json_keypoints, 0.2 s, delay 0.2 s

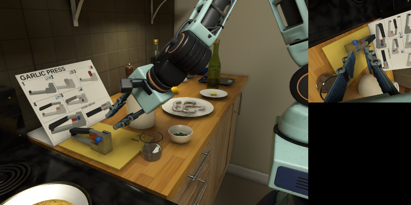R 489 225 152, 74 -4 -67, 67 -6 74, 26. Base. Camera 132 638 401, 46 -81 -36, -87 -49 -2
{"arm": {"points": [400.6, 229.5, 232.8, 473.8, 226.6, 135.1, 504.6, 223.8, 169.1]}, "base": [0.0, 0.0, 0.000]}

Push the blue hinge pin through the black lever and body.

{"done": true}
